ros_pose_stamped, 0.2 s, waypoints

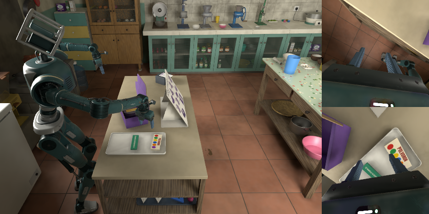R 547 -255 103, 12 11 -99, 67 -74 0, 76. L 351 440 215, 20 -1 -98, -1 -100 1, 60. Base. Camera 301 -1350 980, 25 79 -55, 95 -31 -1
right_pose: {position: {x: 0.5471, y: -0.2553, z: 0.1025}, orientation: {x: -0.931, y: -0.357, z: -0.075, w: 0.029}}
right_gripper: {position: 0.0760}
left_pose: {position: {x: 0.3511, y: 0.4396, z: 0.2145}, orientation: {x: 0.995, y: -0.003, z: 0.100, w: 0.003}}
left_gripper: {position: 0.0599}
base: {forward: 0.0000, left: 0.0000, turn_left: 0.000}

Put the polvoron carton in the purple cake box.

right_pose: {position: {x: 0.5577, y: -0.3103, z: 0.0963}, orientation: {x: -0.898, y: -0.433, z: -0.073, w: 0.037}}
left_pose: {position: {x: 0.3511, y: 0.4394, z: 0.2147}, orientation: {x: 0.995, y: -0.003, z: 0.100, w: 0.003}}
base: {forward: 0.0000, left: -0.0001, turn_left: 0.000}
